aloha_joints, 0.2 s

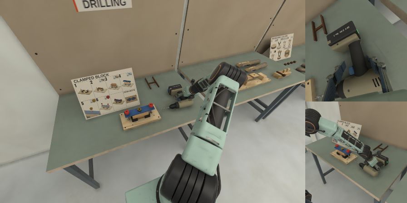R joints 53 70 17 71 24 24 124, 617 -394 38, 52 6 -85, -19 -96 -18, 80. Torso joints 421. Base. Head -21 46. Camera -5 106 778, 65 -25 -72, -36 -93 0
[0.925, 1.213, 0.304, 1.237, 0.416, 0.414, 2.167, 0.58, 0.421, 0.000, 0.000, 0.000, -0.372, 0.801]

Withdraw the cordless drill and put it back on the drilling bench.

[0.962, 1.154, 0.327, 1.304, 0.393, 0.412, 2.175, 0.58, 0.419, 0.000, 0.000, 0.000, -0.372, 0.801]
